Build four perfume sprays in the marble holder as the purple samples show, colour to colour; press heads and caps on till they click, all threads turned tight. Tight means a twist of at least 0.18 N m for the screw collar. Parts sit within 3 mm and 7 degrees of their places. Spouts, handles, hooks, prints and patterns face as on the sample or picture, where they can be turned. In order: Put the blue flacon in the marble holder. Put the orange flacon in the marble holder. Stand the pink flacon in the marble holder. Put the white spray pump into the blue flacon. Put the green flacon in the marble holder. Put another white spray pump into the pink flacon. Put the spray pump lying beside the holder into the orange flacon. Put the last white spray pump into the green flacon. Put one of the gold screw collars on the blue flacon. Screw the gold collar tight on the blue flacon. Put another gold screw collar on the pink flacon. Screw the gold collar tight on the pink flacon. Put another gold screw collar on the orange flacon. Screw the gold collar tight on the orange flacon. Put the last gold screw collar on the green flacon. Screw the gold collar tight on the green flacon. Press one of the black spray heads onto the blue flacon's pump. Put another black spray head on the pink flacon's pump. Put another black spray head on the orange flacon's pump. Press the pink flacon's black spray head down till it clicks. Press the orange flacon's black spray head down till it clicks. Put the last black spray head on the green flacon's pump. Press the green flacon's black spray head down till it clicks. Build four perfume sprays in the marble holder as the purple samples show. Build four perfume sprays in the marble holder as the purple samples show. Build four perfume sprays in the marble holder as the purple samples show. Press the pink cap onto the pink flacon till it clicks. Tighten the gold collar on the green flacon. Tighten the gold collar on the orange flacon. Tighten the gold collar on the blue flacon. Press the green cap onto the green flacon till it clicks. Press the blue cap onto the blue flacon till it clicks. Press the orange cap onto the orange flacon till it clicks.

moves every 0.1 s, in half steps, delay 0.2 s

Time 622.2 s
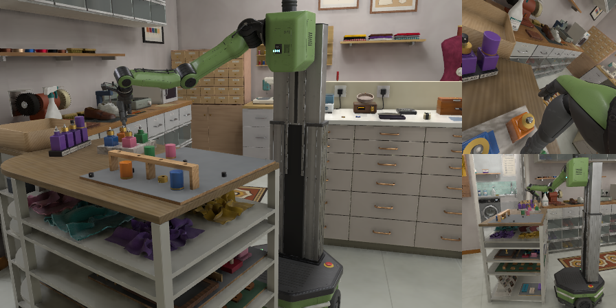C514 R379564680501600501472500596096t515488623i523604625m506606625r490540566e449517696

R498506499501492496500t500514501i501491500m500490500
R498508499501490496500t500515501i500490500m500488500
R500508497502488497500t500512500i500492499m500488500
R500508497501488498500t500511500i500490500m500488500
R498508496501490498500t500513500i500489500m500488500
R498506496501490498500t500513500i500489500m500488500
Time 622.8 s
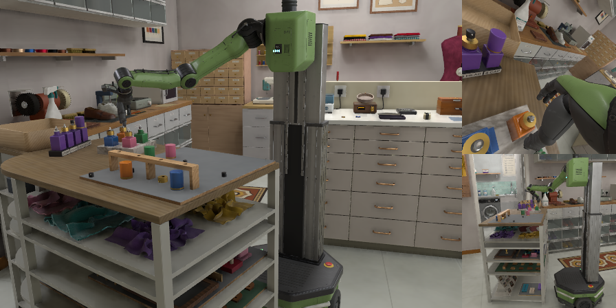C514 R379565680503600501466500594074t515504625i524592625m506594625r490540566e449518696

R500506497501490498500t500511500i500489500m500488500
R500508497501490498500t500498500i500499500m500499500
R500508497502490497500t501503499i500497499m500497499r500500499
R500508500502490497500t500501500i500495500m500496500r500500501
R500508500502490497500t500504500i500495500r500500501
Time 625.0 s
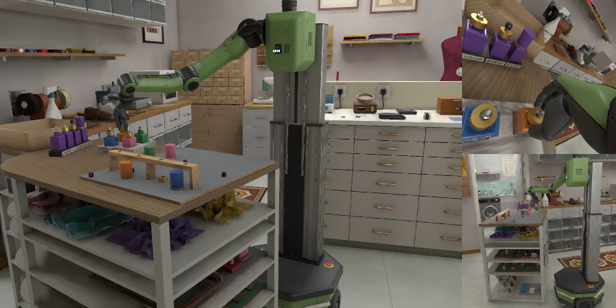C514 R379571679510599508439500579034t515522624i524572626m506571625r490540566e451521698

hold
R500500500500500500500
hold
hold
Rt500504500i500495500m500496500
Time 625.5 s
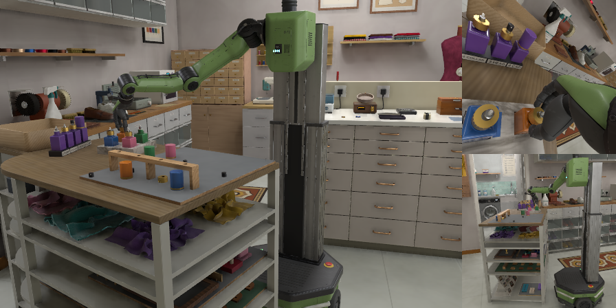C514 R378571679509599507438500579034t515522624i524572626m506571625r490540566e451521698

Rt500511500i500488500m500489500
Rt500503500i500498500m500499500
Rt501511497i499495498m500496498r500500498
Rt503523492i498490496m500491495r500500497
Rt503529488i498485495m500486494r500500497
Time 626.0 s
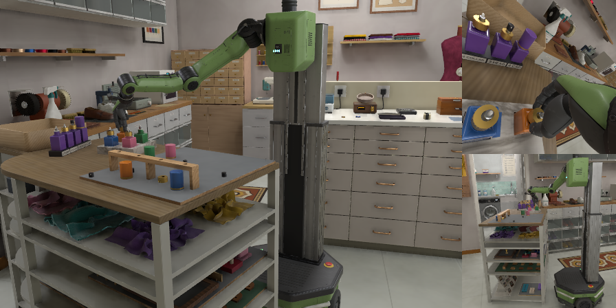C514 R378571679510599507438500579025t515527625i524567626m506567625r490540566e451520698

Rt503527489r500500497
Rt503528489i498483495m499484494r500500497
Rr500500497
Rr500501497
hold
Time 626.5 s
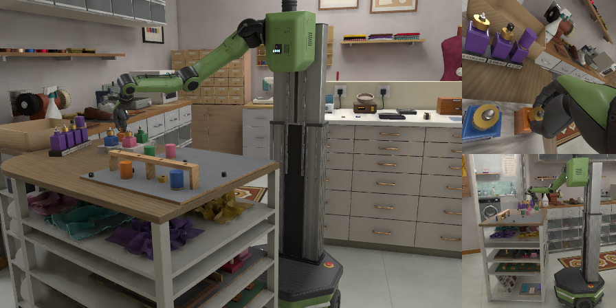C514 R378572679510599507438500579021t515530624i525566625m506566625r490540561e451521698

R502498501500502500500
R502498504498514503500m500486494r500501498
R505498506495526507500
R507498505495534511500
R505498503494534513500i497485495r500501499
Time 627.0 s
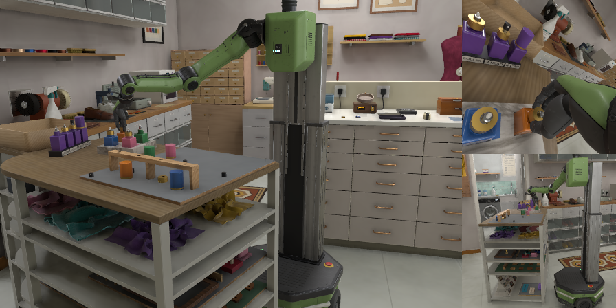C514 R378571679509599506443500582021t515530624i525565625m506565625r490542557e451520697

R505498503492534514500
R505500503494534515500
R506500502495534518500t508529489m500484494
R506500502495532518500
R506500502497520515500
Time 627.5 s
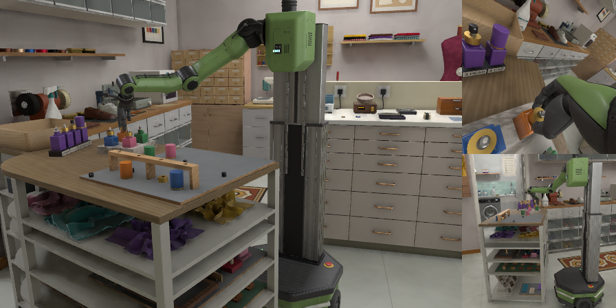C514 R379571679497600499469500595020t511530623i525564625m506567625r490543556e451520696

R503500502498510506500t511529489i496486495m499483493
hold
R502500501t513529489
Rt510523492i497489496m498487495
Rt503508498i499496499m499495499
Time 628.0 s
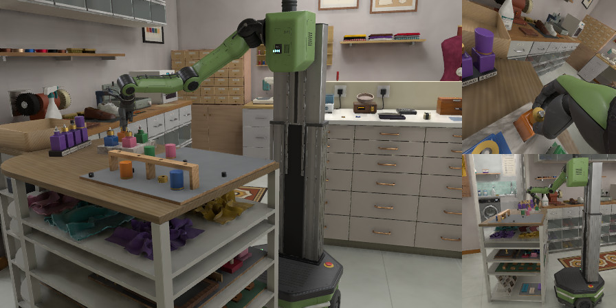C514 R379571679489599498481500598021t510530623i525564625m507567625r490543556e451521696

Rt500499500i500501500m500501500
Rt500498500i500502500m501502500
Rt500498500i500503500m501503500
Rt500497500i500503500m500504500
Rt503494500i499506500m500504500r500498504
Rt505494501i499504500m499502500r500497506
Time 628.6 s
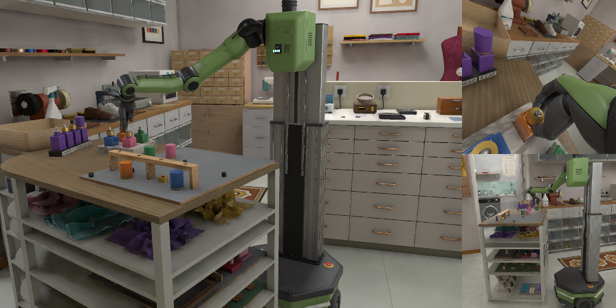C514 R379571680489599498482500598028t509526624i525568625m508570625r490543556e451521696

Rt504497501r500498507
Rr500500506
Rt501501500r500500504
hold
Rt501500500
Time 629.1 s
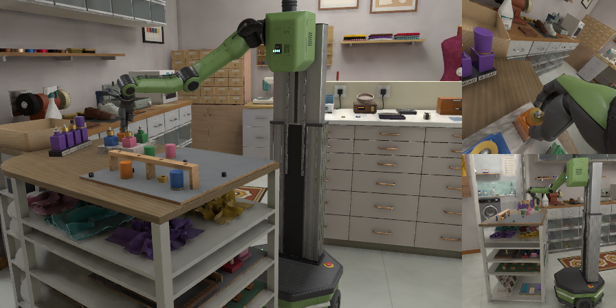C514 R379571680489599498482500598037t514521625i524572625m507572625r490540564e451521696

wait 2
R500482500
R500462500502500501500
R500442500503498502500
R503436500504494501500
R503442500504488501500
R501456498504486501500
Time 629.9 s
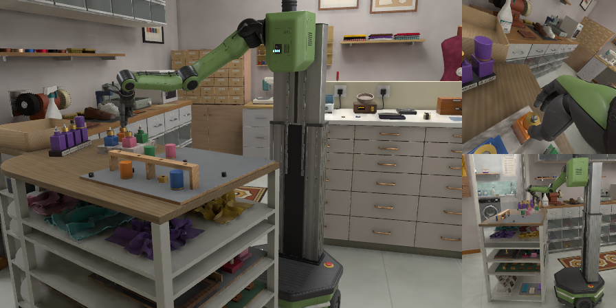C514 R379565680488599499481499598036t515521624i524572625m507572625r490540566e450520698

R503478500503490502500
R500492500502496501500
hold
hold
Ri500501500
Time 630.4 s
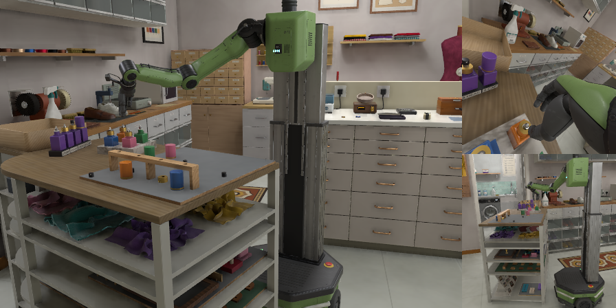C514 R379556680487599501473495596036t515521624i524572625m507572625r490540566e449518701

Rt515506500i500511501m500505501r500500502
Rt541526492i501533496m500526503r500499516
Rt550547477i502552486m499551497r497525547
Rt534560461i502554474m498563483r493576546
Rt503557457i501532480m498547478r493597515
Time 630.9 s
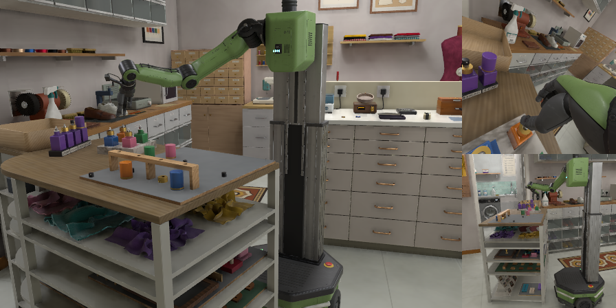C514 R379555680487599501473495596042t546536622i525596624m507591629r490538578e449518701

Rt487537471r496576481
Rt486516489i500506494m499509491
Rt491505498i500505495m500506493
Rt496502500i500503496 B500500501
Ri500502498 B500500510
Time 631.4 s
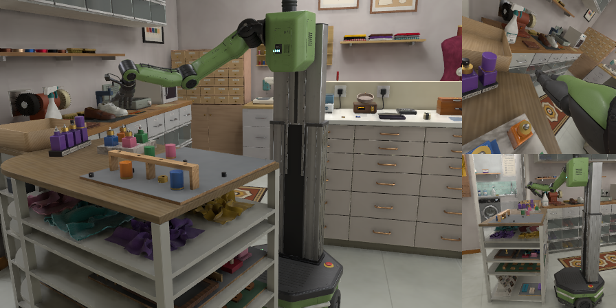C514 R379555680487599501473495596029t559602575i527642599m504650606r483643599e449518701

Ri500500499 B500500526
R502500497t499500500 B500500545
B500500559
R505500493 B500500567
B500500567
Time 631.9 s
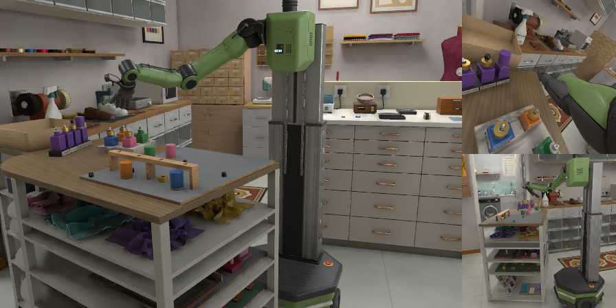C514 R381556664487599500465496594029t555604575i527643597m505653602r482645598e450518693

B500500560
B500500546
R498498503 B500500528
hold
R497500505
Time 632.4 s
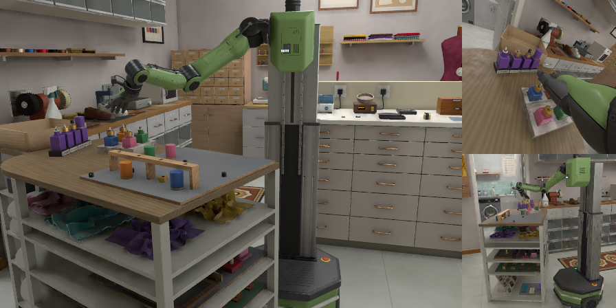C514 R393556626487599497447495585030t555604575i527643597m505653602r483645598e454519668

hold
R500500500
hold
hold
hold
